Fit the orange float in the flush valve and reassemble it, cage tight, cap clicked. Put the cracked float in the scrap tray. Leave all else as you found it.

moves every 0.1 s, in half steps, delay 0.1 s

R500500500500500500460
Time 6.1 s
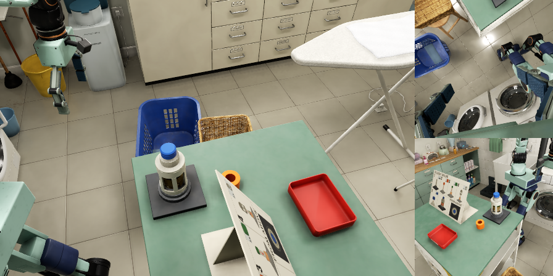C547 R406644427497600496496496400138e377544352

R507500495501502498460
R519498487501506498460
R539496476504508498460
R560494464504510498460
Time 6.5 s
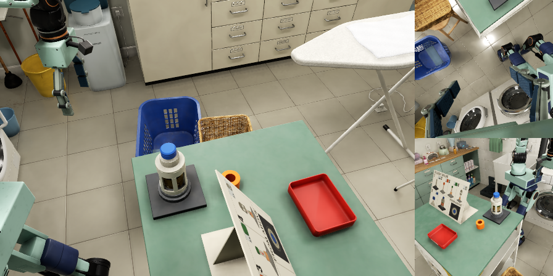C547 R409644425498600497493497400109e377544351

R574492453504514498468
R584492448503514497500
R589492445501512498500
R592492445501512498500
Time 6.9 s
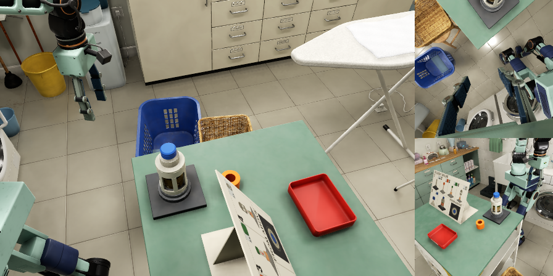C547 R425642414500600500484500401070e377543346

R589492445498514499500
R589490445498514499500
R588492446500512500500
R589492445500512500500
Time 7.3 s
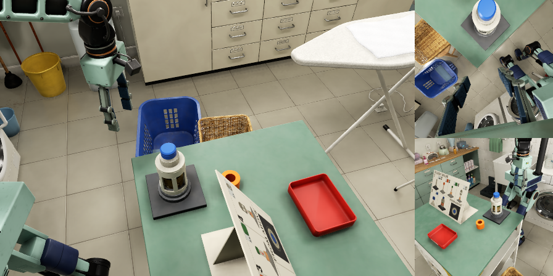C547 R445640402499600500474500403070e382544345

R588492446498514499500
R583492450498514499500
R570494458500512497500
R558494463500514497500
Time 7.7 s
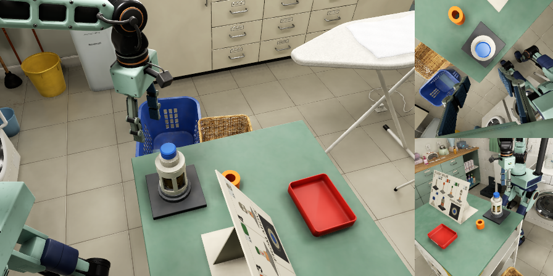C547 R463639390499600500465500406070e390546345

R542496473498512499500
R528498482500510500500
R515500492
R505498497
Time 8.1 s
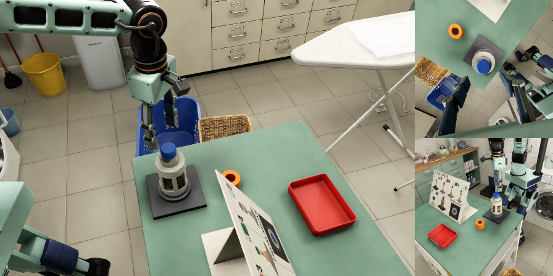C547 R471638385499600500457500410070e395548345

hold
hold
R500502500
R505516497
R509532492
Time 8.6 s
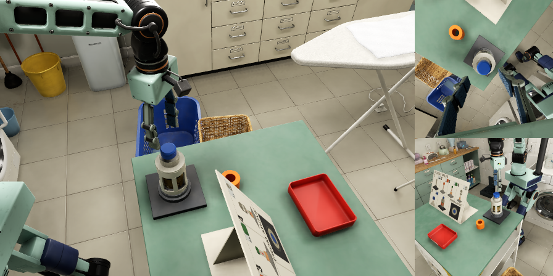C547 R472639384500600500457500410070e396548345

R508548494
R504554498498502499486
R501546498
R500532500501500498500
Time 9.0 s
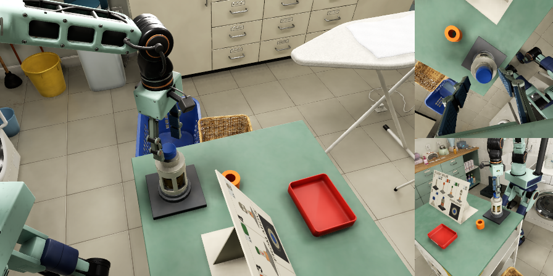C547 R473649384500600499457499410066e398550346

R500516500
hold
hold
R500500500500500500470
hold
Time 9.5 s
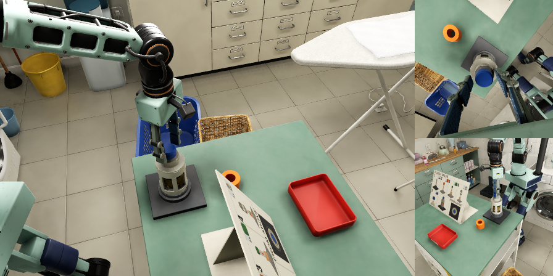C547 R473652384500600500457500410056e399550347

hold
hold
hold
hold
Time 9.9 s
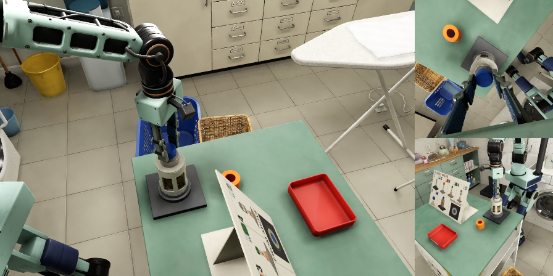C547 R473652383500600500457500410039e399550347

hold
hold
R500474500
R500452503500502500500
R494446513500508500500
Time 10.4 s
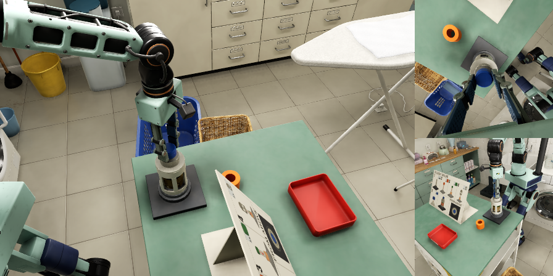C547 R473650384500600500457500410038e399550346

R491462529500518500500
R486488554500526500500
R481518571500532500500
R481548578499534502500
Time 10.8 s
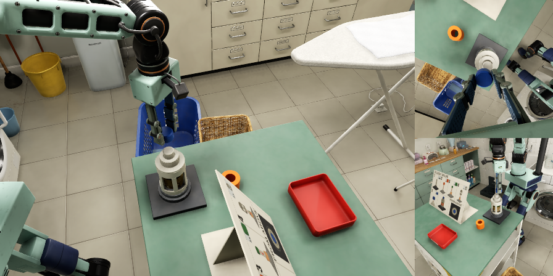C547 R471642390500600500446500416038e397549348

R483570569500534500500
R487584558501534498500
R489592546501534498500
R491598535502534501500
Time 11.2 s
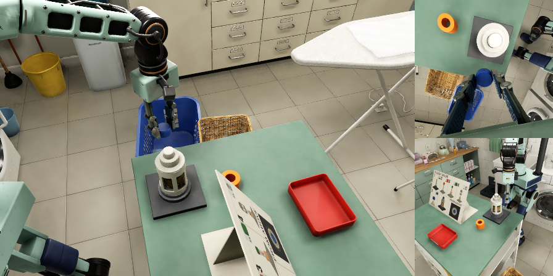C547 R468656405500600499426499433038e401554357

R494600526503536500500
R494594516501534498500
R498584509501532498500
R499574504500528500500
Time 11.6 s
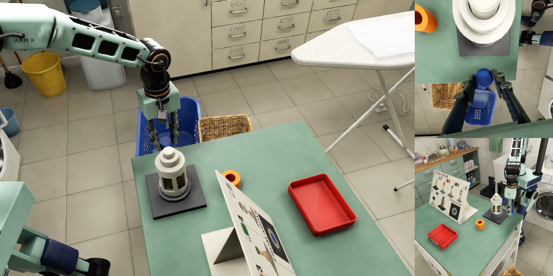C547 R466677411500600499411499454038e407560366

R500564503500522500500
R500546503501512498500
R500534500
R498524499
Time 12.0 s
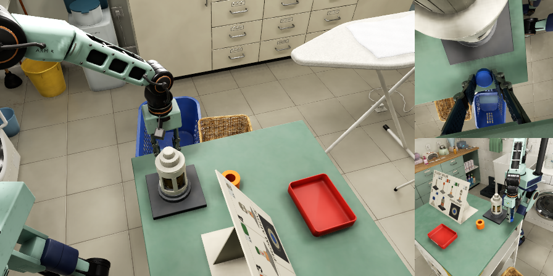C547 R466691412500600500405500469038e411566371

R500516500500500500531
R500506500
R500502500
hold
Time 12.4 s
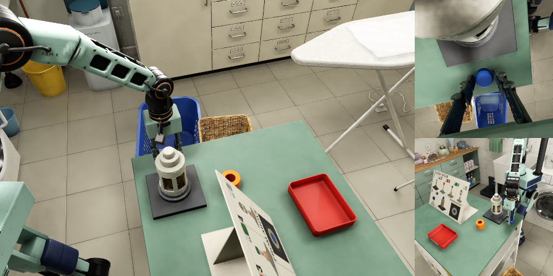C547 R466695412500600500405500470052e412568372

hold
hold
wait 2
R500474500500500500531
R500446497500502500500
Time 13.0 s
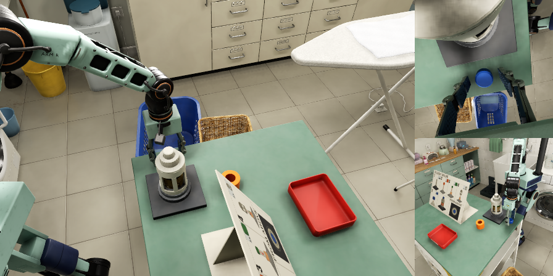C547 R466695412500600500405500469069e412568372

R501426493500510500500
R503420487500518500500
R507418477500526500500
R507418467499532502500
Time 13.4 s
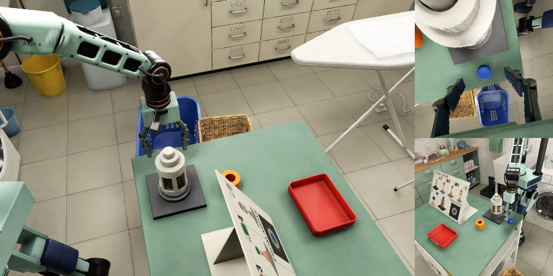C547 R466681410500600500403500477100e406561368

R510420458499536502500
R512424452499536502500
R514428446499536502500
R516432445499536502500
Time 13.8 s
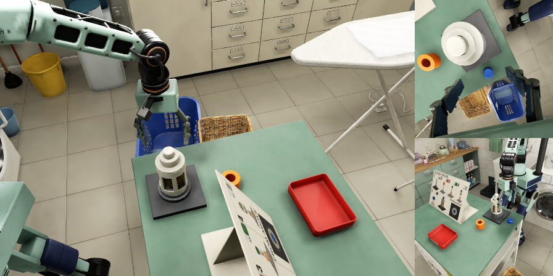C547 R468663402500600500400500502100e400554361

R514444446500534500500
R512452449500536500500
R511462457499536502500
R509472465499534502500
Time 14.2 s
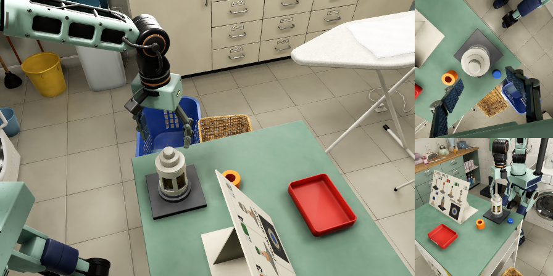C547 R471649389500600500406500533100e395550354

R508486475499530502500
R504494483500522500500
R502498491498512499500
hold
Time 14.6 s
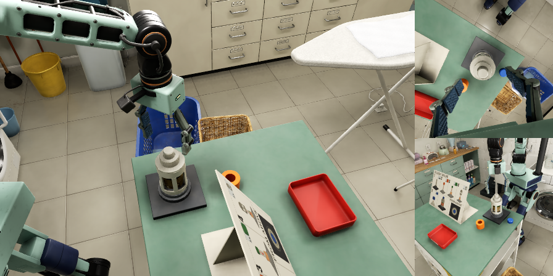C547 R473646384500600500414500551100e394549353

hold
hold
R500518500
R500536497
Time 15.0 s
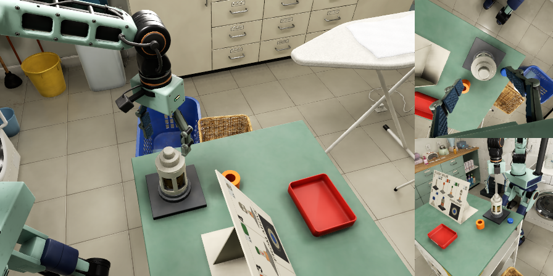C547 R473646384500600500414500552100e394549353

R500556497
R500566500
R500564500
R500554500500500500492
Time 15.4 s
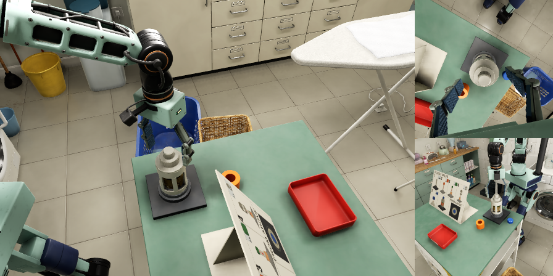C547 R473657383500600500414500552100e397551355

R500538500
R500526500
hold
R500502500
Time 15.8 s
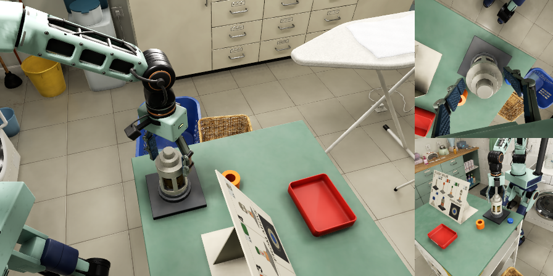C547 R473666383500600499414500552092e400553357

hold
R500500500500500500469
hold
hold
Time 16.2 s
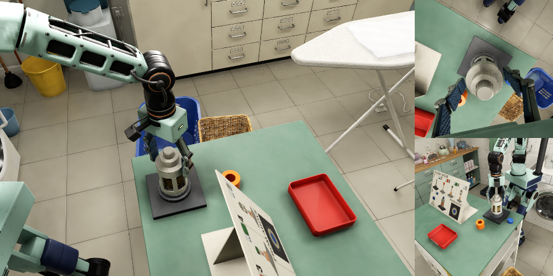C547 R473666383500600500414500552087e400553357

hold
hold
hold
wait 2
R502500501500484500500
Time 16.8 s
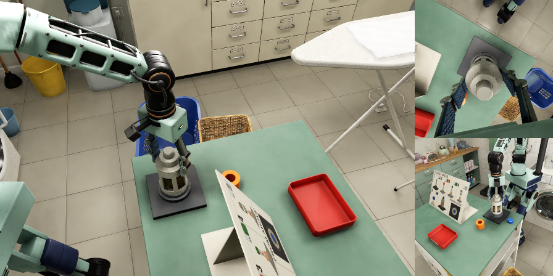C547 R473666383500600500414500552076e400553357

R502500501500466500500
R502500501500444500500
R502500501501426498500
R500500500501410498500
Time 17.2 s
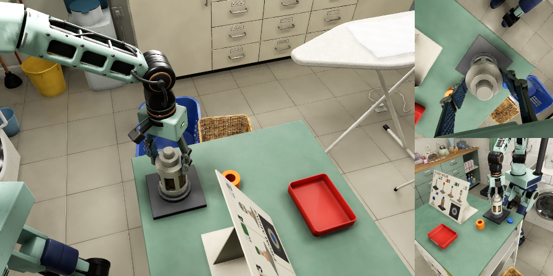C547 R473666383500600499405500531076e401553356

R500498500501400498500
R500498500501394498500
R500498500501392498500
R500498500501394498500
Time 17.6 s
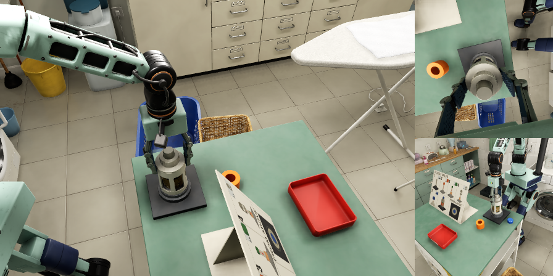C547 R473666383500600499408499460076e402553352

R500498500501394498500
R498498499501392498500
R498498499501392498500
R498498499503394500500
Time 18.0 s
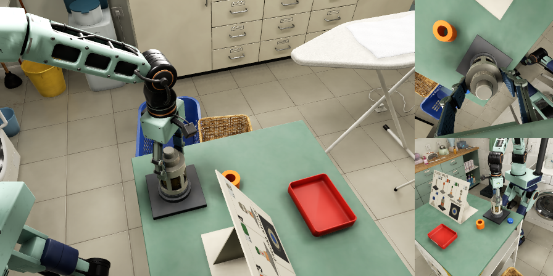C547 R473666383500600499466499406076e404553349

R498498499503394500500
R500498497502394501500
R498498496502392501500
R498498496502394501500
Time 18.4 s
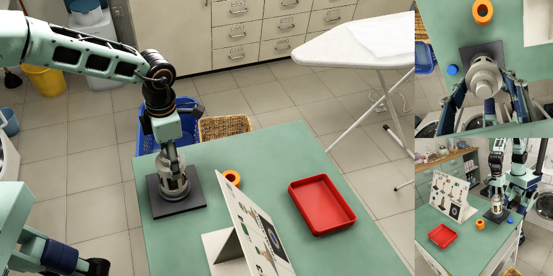C547 R473666384501600499545499410076e406553345

R498498496502394501500e513504469
R500498494502394501500
R500498494500394500500
R500498494499394502500
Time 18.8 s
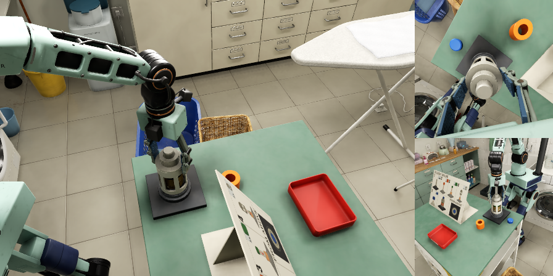C547 R473666384501600500595499470076e408554339

R502498494499394502500
R502496494499392502500
R502496494499394502500
R502496494498394499500
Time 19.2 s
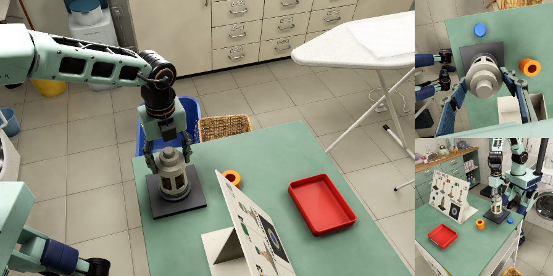C547 R472666384500600501587499549076e411555334

R502496494498396499500
R504496495500404500500
R504496495500414500500
R504496495498432499500
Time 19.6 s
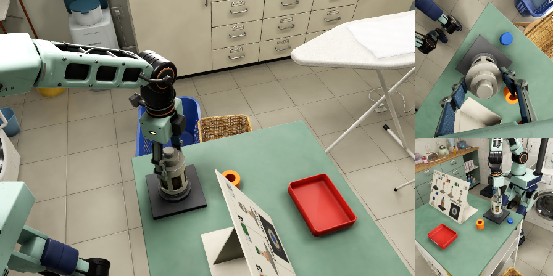C547 R472665384499600501520499598076e415558328

R504496495498452499524
R504496495498476499500
hold
R499502502500500500500
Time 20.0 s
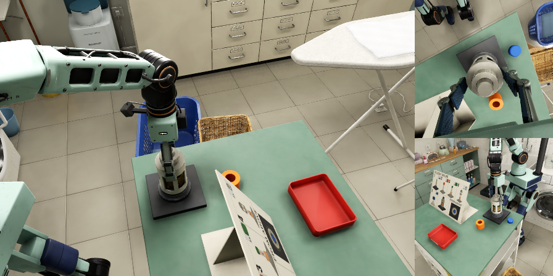C547 R473665383500600500491500600087e416559327

hold
hold
R500500500500504500500
R500500500500522500500
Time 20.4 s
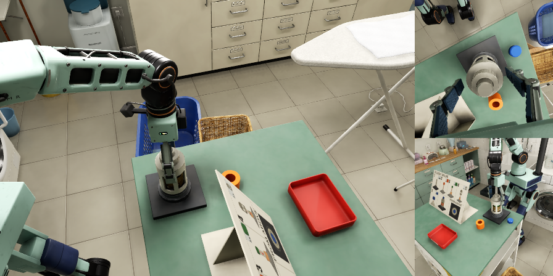C547 R473665383500600500491500600100e416559327

R500500500500546500500
R500500500500570500500
R500500500500586500500
R500500500500598500500
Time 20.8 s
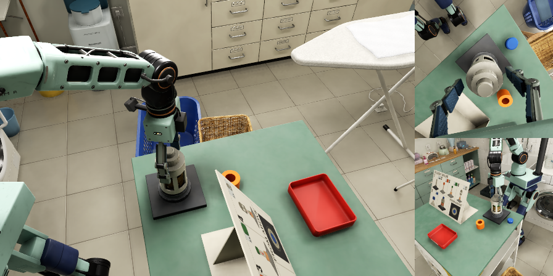C547 R473665383500600500523500597100e414557329

R500500500500606500500
R499498502500608500500
R500500500500610500500
R500500500500608500500
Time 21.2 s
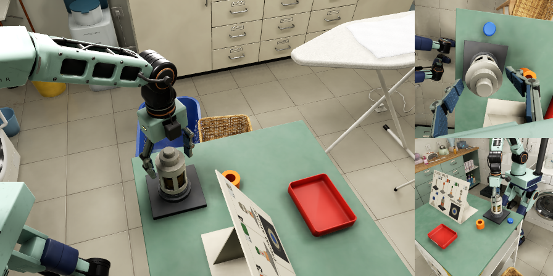C547 R473665383500600500585500553100e411555334

R500500500500608500500
R499498502500610500500
R500500500500610500500
R500500500500610500500
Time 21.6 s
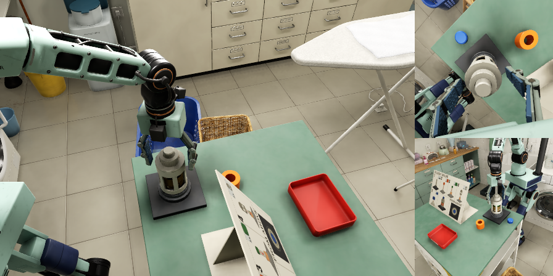C547 R473665383501600500596499473100e408553339

R502500501500610500500
R500500500502608501500
R500500500502608501500
R500500500499608502500
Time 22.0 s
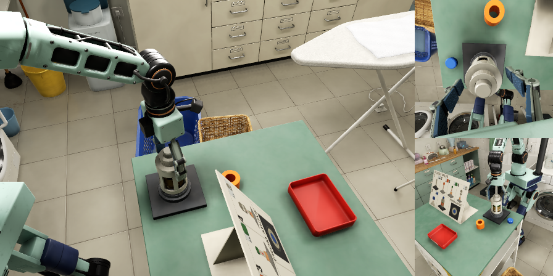C547 R473665383500600500535500406100e405553345

R500500500499608502500
R500500500500608500500
R500500500500608500500
R499500502500598500500
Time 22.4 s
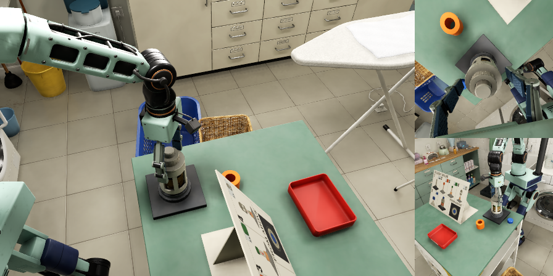C547 R473665383500600500456500410100e403553349

R499502502500590500500
R500500500500572500500
R500500500500550500500
R500500500500526500500
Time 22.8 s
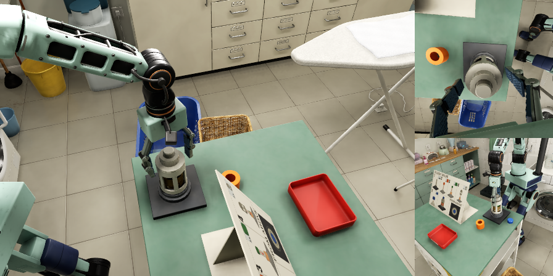C547 R473665383500600500412500452100e402552352

hold
hold
R500500500500498500462
hold
hold
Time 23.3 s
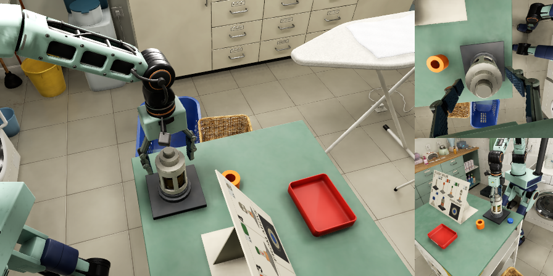C547 R473665383500600500409500458100e402552352

hold
hold
hold
hold
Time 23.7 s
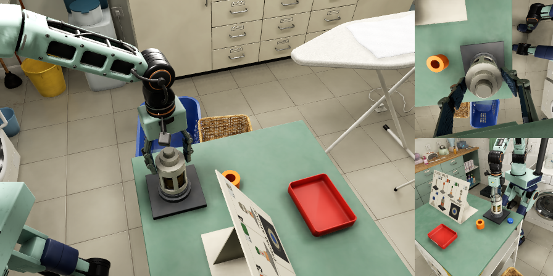C547 R473665383500600500409500458076e402552352

hold
hold
hold
R500500500500478500500
R500500500500452500500
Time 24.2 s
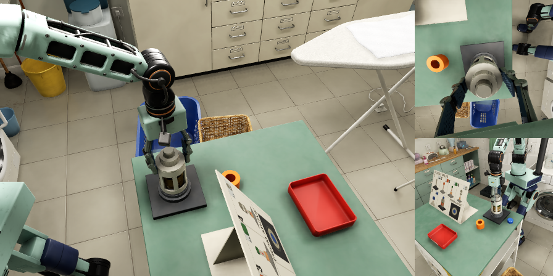C547 R473665383500600500410500456076e402552352

R500500500500430500500
R500498500500414500500
R500498500500402500500
R501498498500392500500
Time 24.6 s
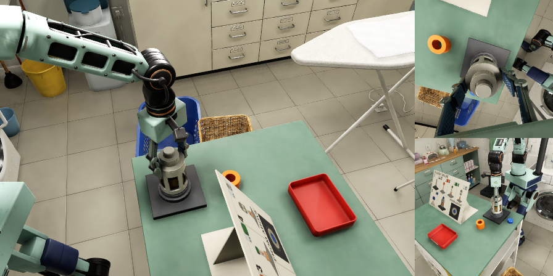C547 R473665383500600500447500415076e403553349

R500498497500390500500
R500498497500392500500
R500498497501390498500
R500496497501390498500
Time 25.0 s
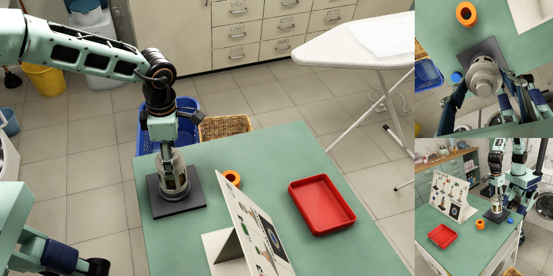C547 R473665384500600500527500404076e405553345

R500496497500390500500
R500496497500392500500e514504475
R500496497500390500500
R501496496500390500500
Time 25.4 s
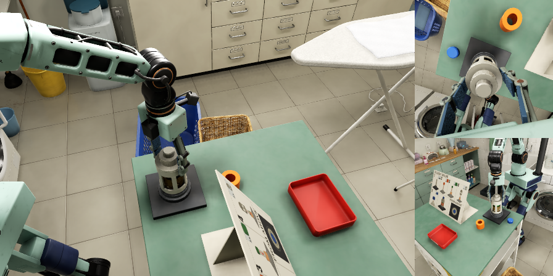C547 R473665384500600500589500455076e408553340

R501496496500390500500
R501496496500390500500
R501494496500390500500
R501494496500390500500
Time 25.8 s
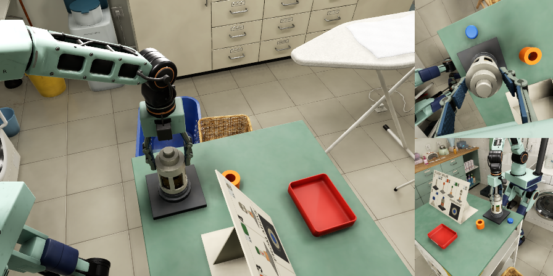C547 R473665384500600500597500526076e410554336

R501494496501390498500
R501494496501394498500
R501494496501400498500
R501494496501410498500
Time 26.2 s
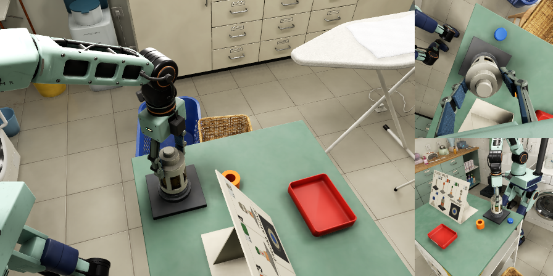C547 R472664384499600500538500593076e414557330

R501494496501430498500
R501494496501452498500
R501498496498474499500
hold
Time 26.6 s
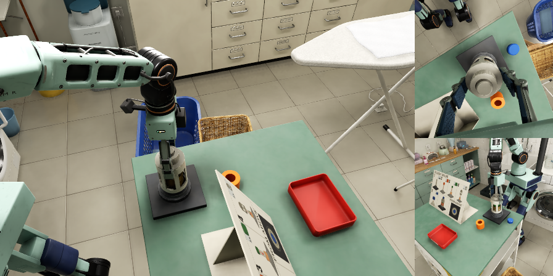C547 R473664384500600500494500600076e415558327

hold
R500486497
R500470497
R500448497
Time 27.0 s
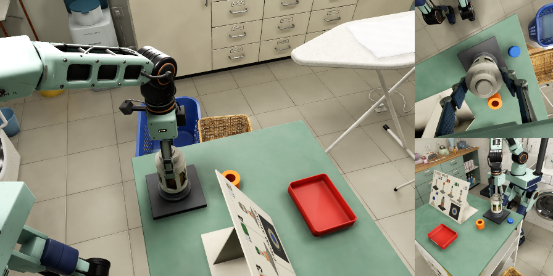C547 R473663384500600500490500599076e414558327

R500432497
R500422497
R500416500
R500416500500510503500
